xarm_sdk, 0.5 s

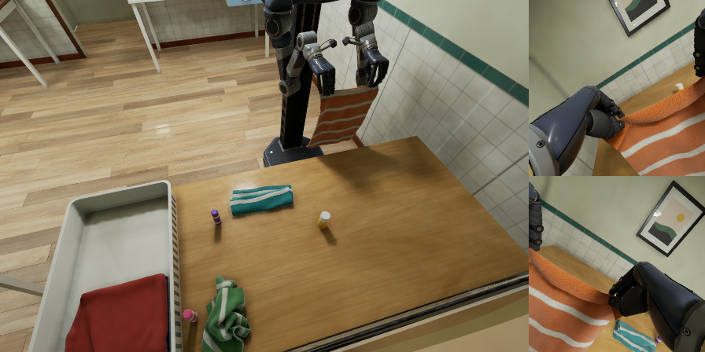R 455 -92 1160, 51 13 -85, 86 1 51, 1, tips 15 36 125, 22 51 126, 3 52 126, -13 47 122, -28 49 109. L 454 93 1161, 50 -12 -85, -86 -1 -51, 0, tips 15 -37 124, 22 -53 126, 1 -50 126, -12 -47 122, -28 -48 109. Base. Camera 1217 -566 1733, -58 14 -80, 25 97 -1
right.set_servo_cartesian([454.8, -92.3, 1160.2, 149.1, -6.2, 94.2])
right.set_gripper_position(7)
right.move_thumb(15.0, 35.5, 124.5)
right.move_index(21.7, 50.9, 125.9)
right.move_middle(2.6, 51.7, 126.3)
right.move_ring(-12.7, 47.4, 121.8)
right.move_little(-27.7, 49.0, 109.4)
left.set_servo_cartesian([453.8, 93.0, 1161.5, -149.3, -6.2, -93.3])
left.set_gripper_position(0)
left.move_thumb(14.7, -37.2, 124.5)
left.move_index(21.5, -52.9, 126.2)
left.move_middle(1.4, -50.5, 126.4)
left.move_ring(-12.3, -47.0, 121.8)
left.move_little(-27.5, -48.5, 109.4)
base.move(0.0, 0.0, 0.0)

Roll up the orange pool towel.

right.set_servo_cartesian([453.9, -92.2, 1160.7, 148.9, -6.2, 94.2])
right.set_gripper_position(0)
right.move_thumb(19.2, 68.3, 109.1)
right.move_index(18.6, 30.0, 115.9)
right.move_middle(4.7, 41.2, 120.1)
right.move_ring(-12.7, 48.0, 121.7)
right.move_little(-27.7, 49.8, 109.4)
left.set_servo_cartesian([452.8, 93.0, 1162.0, -149.2, -6.1, -93.3])
left.move_thumb(18.8, -69.3, 109.0)
left.move_index(19.2, -33.2, 116.9)
left.move_middle(5.2, -39.2, 120.0)
left.move_ring(-12.3, -47.2, 121.7)
left.move_little(-27.7, -49.0, 109.4)
